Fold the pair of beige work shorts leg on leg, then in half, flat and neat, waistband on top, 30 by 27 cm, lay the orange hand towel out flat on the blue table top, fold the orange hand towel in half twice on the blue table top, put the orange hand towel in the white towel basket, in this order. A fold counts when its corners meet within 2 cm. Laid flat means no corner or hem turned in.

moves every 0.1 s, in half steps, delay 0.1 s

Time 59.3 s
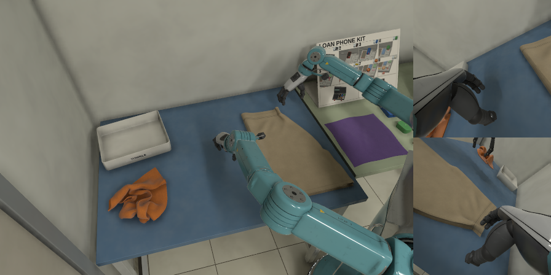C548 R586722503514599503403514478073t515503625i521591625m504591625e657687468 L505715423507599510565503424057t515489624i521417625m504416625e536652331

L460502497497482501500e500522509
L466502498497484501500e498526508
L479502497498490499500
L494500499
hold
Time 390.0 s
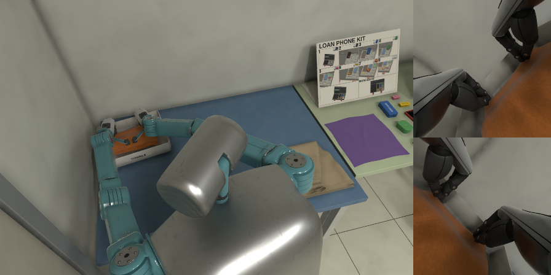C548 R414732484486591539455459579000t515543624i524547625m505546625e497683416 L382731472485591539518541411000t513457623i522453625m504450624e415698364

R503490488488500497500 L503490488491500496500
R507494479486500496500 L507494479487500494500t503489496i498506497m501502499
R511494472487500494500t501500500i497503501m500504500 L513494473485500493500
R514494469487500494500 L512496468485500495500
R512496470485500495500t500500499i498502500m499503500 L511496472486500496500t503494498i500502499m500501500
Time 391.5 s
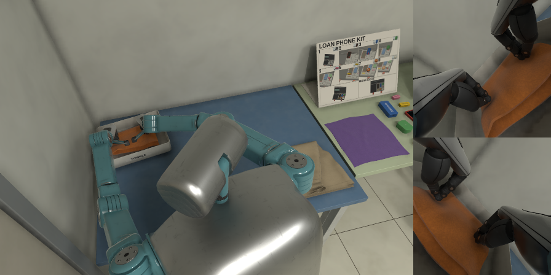C548 R418734473493598520453479586000t513542624i522547625m503546625e503681422 L386734461493598520521521405000t512454622i521456623m504448625e413703360

Li498507497
R501502498498500499500 L500502500498500499500
R503502495 L500502496
R502500492498500499500 L502500492498500499500
R502500490496500498500 L503500488496500498500
R503500488 L504500486494500499500
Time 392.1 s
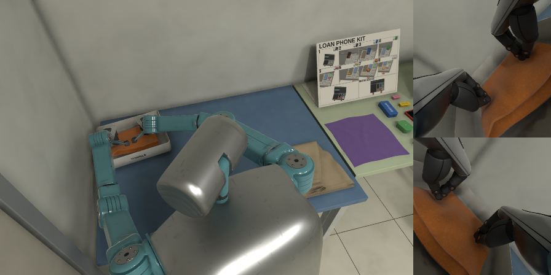C548 R418734471493598518453481586000t513543624i522547625m503546625e504680423 L387734460493598518521519404000t512454622i521457623m504448625e413704359

R504502486495500497500 L502502486
R505502485495500497500 L502502486496500498500
R503500484495500497500 L503502484495500497500
R505500485496500500500 L505500485495500497500
R505500485494500499500 L505502485495500497500
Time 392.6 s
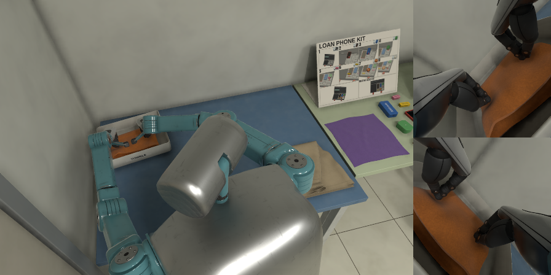C548 R419734467495599514453485587000t513543624i522547625m503546625e505680424 L387735455495599514521515403000t512454622i521457623m504448625e412706357

R504502486495500497500 L504500486495500497500
R501502487 L503500488
R503502488496500498500 L503500488496500498500
R504500491496500498500 L502502490
R502500492 L501502494498500499500
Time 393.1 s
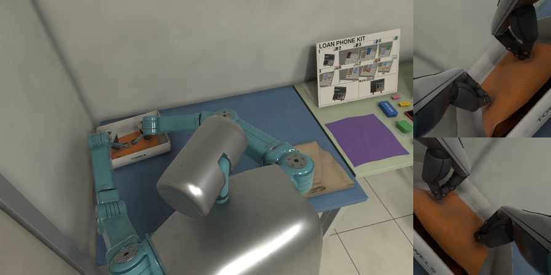C548 R420734464496599511453489587000t513543624i522547625m503546625e506680425 L388735452496599511522511403000t512454622i521457623m504448625e412707356

hold
hold
hold
R499494502 L500492500
R499486502 L500486500
R499482502 L499480502
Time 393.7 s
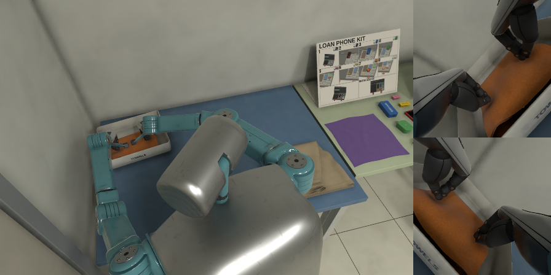C548 R420733464496599510452489587000t513543624i522547625m503546625e506680425 L389734452496599510522511403000t512454622i521457623m504448625e412708356

R499482502 L498480504
R497488505502500501500 L498484508502500501500
R495496511504500502500 L497492512504500502500
R493500521507500503500 L493496519507500503500
R489500528509500504500 L488498525509500504500
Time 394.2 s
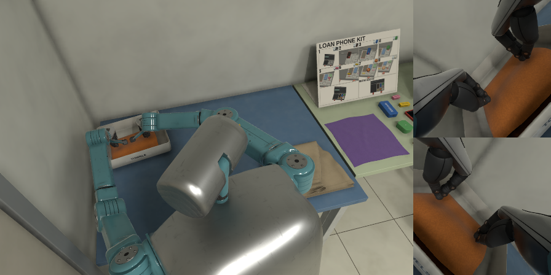C548 R419730466495599513453486587000t513544624i522547625m503546625e506678425 L388730454495599513522514403000t512454622i521457623m504448625e411705358

R488500530509500504500t502499500i500501500m501502500 L488498530509500504500i499503498
R489500528508500502500i500503501m501504500 L488500530508500502500
R492502523508500502500t502500500 L492502523508500502500t505492498i499501499m501504498
R494506517505500503500t502503500i499501500 L492504516507500503500t503501501i500496502m500501500
R496514509504500502500t502505499i499498499m500500499 L495512511t503503501i501496502
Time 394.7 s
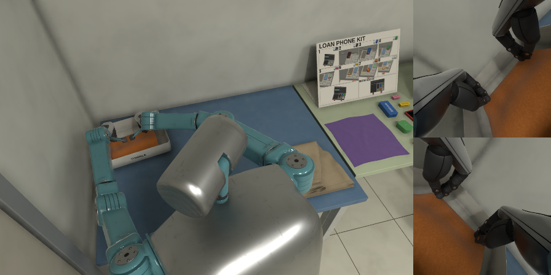C548 R417731473493598519453480586000t513542624i521550625m504550625e502680422 L385730461493598520521521404000t512454622i521454624m504447625e412701361

R497518507504500502500t502503500i500499500 L497518507t502503500
R498520504t502502499i500501500m500499500 L500522504502500501500m500502499
R499520502 L501518503i501497501
Rt502507497i500494498m501494499 L500512500i501500500
Rt503513495i499491496m501492498 Lt503496499i500504498m500503499
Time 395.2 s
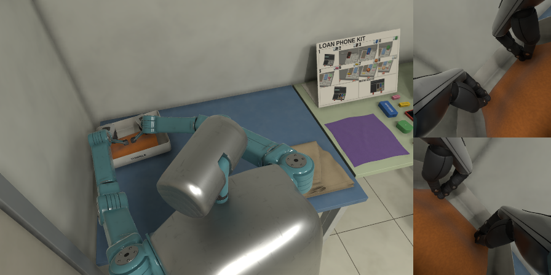C548 R417735474492598521453478586000t513541624i521548625m504549625e501682420 L385734462492597521521522405000t511455622i522455624m503447625e413702361

Rt504518494i498488495m501492497 Lt504490497i499507497m501505498
Ri498489495 Lt504489496i498506497
hold
R499502502502500501500 L499500502502500501500
R497502505504500502500 L498500504504500502500t505490497i498506497m500506497
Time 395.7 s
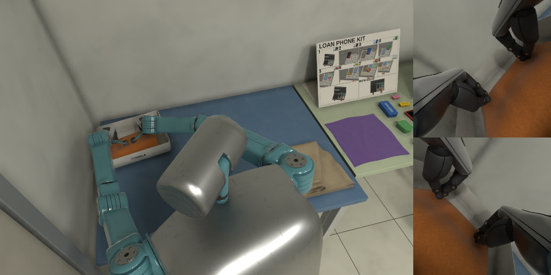C548 R416735474492597521453477585000t513542625i523545624m505548626e501682420 L384735462492597521521523405000t512453622i522457623m504447626e413702361

R497502507505500503500 L497500507505500503500
R496500509505500503500 L495500511506500501500m501506497
R495500511507500503500 L497500512508500502500
R494500513507500503500 L496500514509500504500
R494502513510500502500 L494502513509500504500
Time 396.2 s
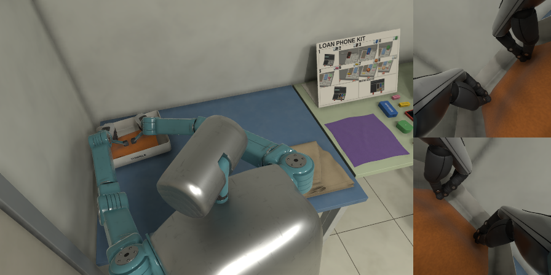C548 R415735477490596527454472584000t513542625i523545624m505548626e500683419 L383735465490596527520529406000t513452622i522457623m504447626e414702361

R494502513510500502500 L493500515509500504500
R494502513509500504500 L493500515509500504500
R495500515511500505500 L494500513511500505500
R493502515511500505500 L494502513512500503500
R493502515511500505500 L492502512512500503500
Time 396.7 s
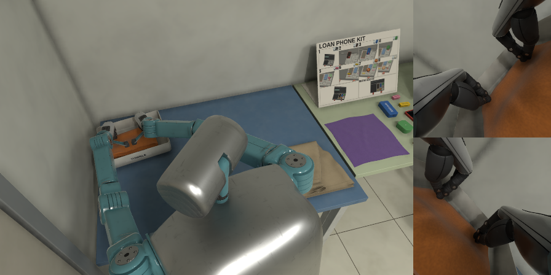C548 R414735481487593535455463581000t513542625i523545624m505548626e498685416 L382735469487592536519538409000t513452622i522457623m504447626e414702362

R494500513512500503500 L494500513509500504500
R497500512510500502500 L495500511509500504500
R496500509509500504500 L495502511509500504500
R496502509507500503500 L496502509507500503500
R497502507505500503500 Li497506497
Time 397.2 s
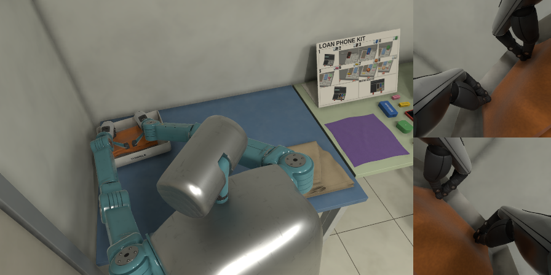C548 R412735484484589543456455577000t513542625i523545624m505548626e495686412 L380734472484589543518546413000t513452622i522457623m504447626e415701362

L499500502502500501500
hold
L500502500i499507497
hold
R501498498
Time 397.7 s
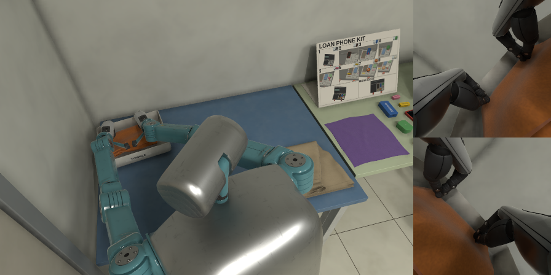C548 R412735484483588544456453577000t513542625i523545624m505548626e494687411 L380734472483588544518547413000t510452622i519456623m504446626e415701362

R500492496
R503484493
R505484485
R510488483
R514492478
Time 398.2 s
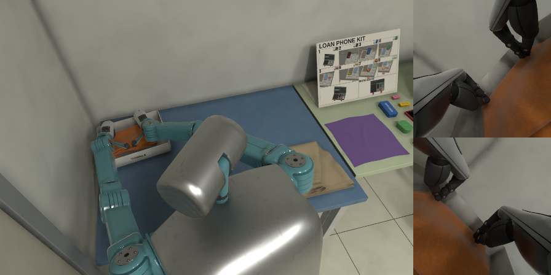C548 R413732482483588544456453577000t513542625i523545624m505548626e500685419 L380734472483588544518547413000t510453622i519456623m504446626e415701362

R520496476e539506531
R523498473t502501500i498504501m499502499e540514527
R527498470i498505502e540512527
R529498471t502506498i498500500m499498498
R530498474t503511496i499493497m500493498
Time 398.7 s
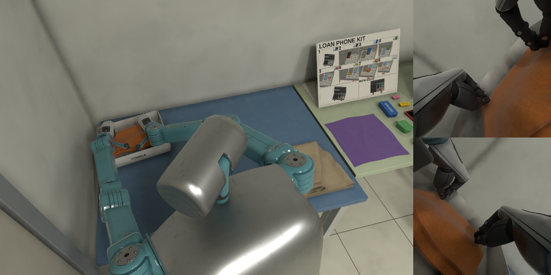C548 R419731474483588544456453577000t513542625i521549625m504550625e511687426 L380734472483588544518547413000t510453622i519456623m504446626e415700362

R528500478t504516494i499488495m501491497
R523500480t504517494i499488495
R512500488
R504500495i497492496
Rm500493496
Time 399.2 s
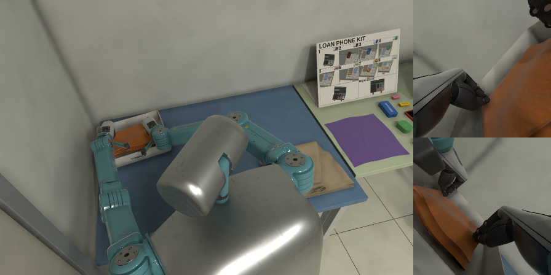C548 R424730470483588544456453577000t514543624i524545624m505548626e516687430 L380734472483588544518547413000t510453622i519456623m504446626e415701362

Rt501500500i497503501m499500499
Rt501499500i500504501m499503499
Ri501503501
hold
Rt502501499
Rt502502499i500501500m500499500
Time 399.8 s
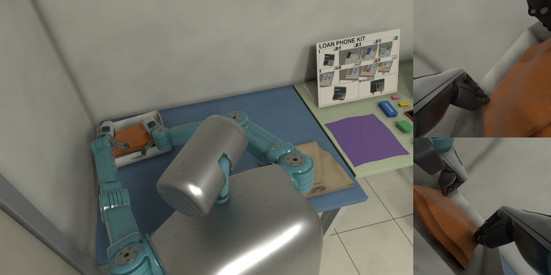C548 R424731470483588544456453577000t513542624i522550625m504551625e516687429 L380734472483588544518547413000t510453622i519456623m504446626e415701362

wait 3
Rm501499499
Rt501502499
hold
Rt501503499i501502500m500499500
Rt501504499m500498500
hold
Rt501503499
Rt501502499i500503500m500499499
hold
Rt501503499
Rt501504499
R497500503
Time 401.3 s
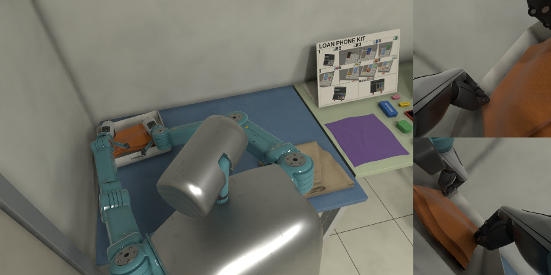C548 R424731470483588544456453577000t512541624i522548625m504550625e516687429 L380734472483588544518547413000t510453622i519456623m504446626e415701362

R487502514i501503500
R478502525t501503499
R470500532
R467500538t502507498i500496499m500493499
R468500536t503513496i499492497m500492498
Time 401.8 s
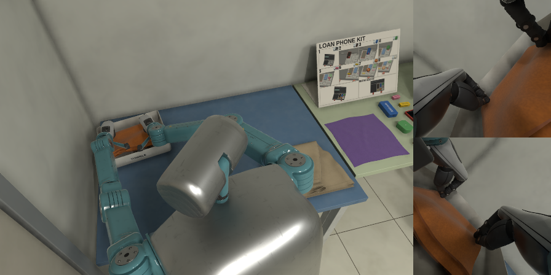C548 R418731477484588544456454577000t512541624i522547625m504550626e509687425 L380734472483588544518547413000t510453622i519456623m504446626e415700362

R472502533t503516494i498491496m501491497
R474502528t503516494
R481508522m501493496
R486518516i497492496
R492522512t502503499i498503500m500501498
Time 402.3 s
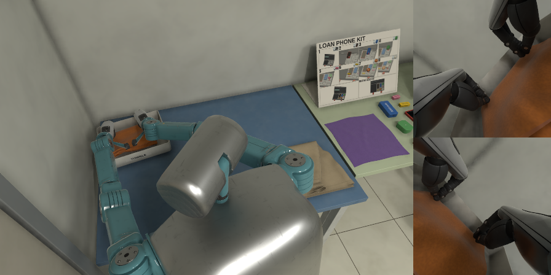C548 R413733484483588544456454577000t513543623i523546624m504548626e497687415 L380734472483588544518547413000t510453622i519456623m504446626e415700362

R496514505t502501500i499504501
R499504502t503511497i499493497m500494497
Rt503515495i498487495m500490497
Rt504515495
hold
